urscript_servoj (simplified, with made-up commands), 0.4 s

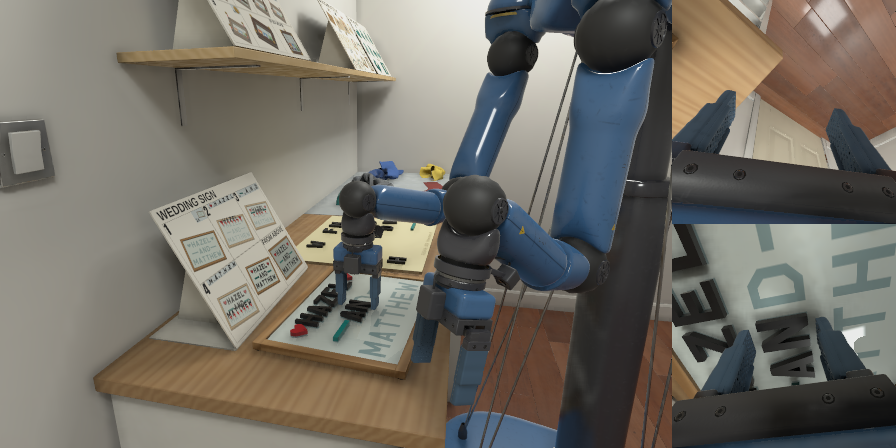R joints -36 20 84 0 -104 -34, 468 62 33, 0 0 -100, -94 35 0, 63. L joints 37 0 124 0 -112 -19, 374 435 108, 17 12 -98, -30 95 6, 94. Torso joints 677. Base. Camera 501 944 463, 1 -96 -28, -100 -1 -2
right: servoj([-0.6221, 0.3553, 1.4640, -0.0013, -1.8223, -0.5965])
right: rq_move(83)
left: servoj([0.6440, 0.0019, 2.1674, 0.0044, -1.9630, -0.3381])
left: rq_move(0)
set_torso([0.677])
set_base([0.000, 0.000, 0.0000])

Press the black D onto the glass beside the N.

right: servoj([-0.5533, 0.2722, 1.6344, -0.0011, -1.9091, -0.6651])
left: servoj([0.6430, 0.0009, 2.1693, 0.0040, -1.9635, -0.3374])
set_base([0.000, 0.000, 0.0002])
